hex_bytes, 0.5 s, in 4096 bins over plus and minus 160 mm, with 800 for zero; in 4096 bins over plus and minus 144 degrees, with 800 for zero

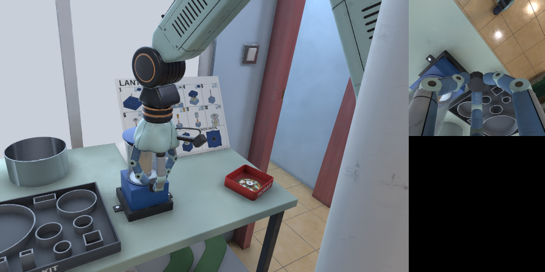R -74 350 511, 0 100 0, -63 0 -78, 23, tips 0 -21 146, 17 10 146, -17 10 146. Camera 503, 4 41 91, 99 -10 0

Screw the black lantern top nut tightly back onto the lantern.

65B7273257FC7FF654F0F800800800800800800800800800
